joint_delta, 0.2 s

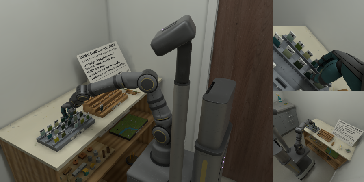R joints 4 13 28 98 -38 35 45, 550 152 877, 12 0 -99, 99 0 12, 17, tips 13 25 104, 18 54 105, 4 54 105. Torso joints 348. Base. Camera -280 794 1535, 47 -75 -46, -86 -51 -3

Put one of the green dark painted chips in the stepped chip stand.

R486511484527463469540499t500499500i500500500m500500500
